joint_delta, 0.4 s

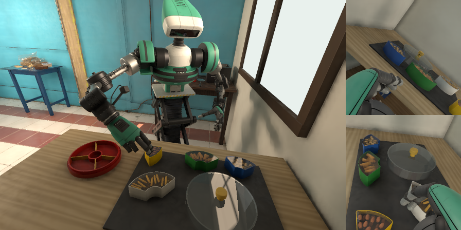R joints 61 56 -42 74 100 -72 -21, 575 -301 107, -22 32 -92, 83 55 -1, 78, tips 15 0 124, 23 93 125, 6 93 125, -10 40 66, -22 39 59. L joints -18 41 -16 132 27 -11 79, 401 66 71, 26 -93 -26, -96 -26 -1, 96, tips 15 12 123, 21 -106 124, 4 -106 125, -13 -107 122, -28 -104 102. Torso joints 212. Base. Camera 1055 -333 467, -85 27 -44, 29 96 3

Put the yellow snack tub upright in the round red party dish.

R441508493577484562535500t500501500i500500500m500500500r500500500l500500500 B500500500
